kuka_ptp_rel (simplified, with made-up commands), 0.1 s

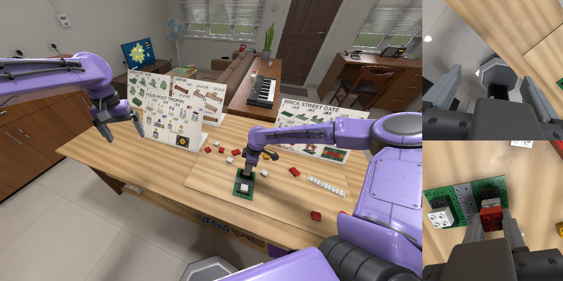R joints 128 52 31 108 -56 -68 1, 474 -302 85, 0 0 -100, 85 -53 0, 31. L joints 149 8 21 77 9 -90 45, 560 177 335, 0 0 -100, 0 -100 0, 94. Torso joints 711. Base. Camera 129 -21 671, 69 -18 -70, -25 -97 0

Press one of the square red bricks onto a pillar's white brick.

R: PTP_REL {A1 -0.33, A2 -0.18, A3 -0.01, A4 -0.14, A5 -0.19, A6 0.36, A7 -0.05}
R: GRIP(0.0)
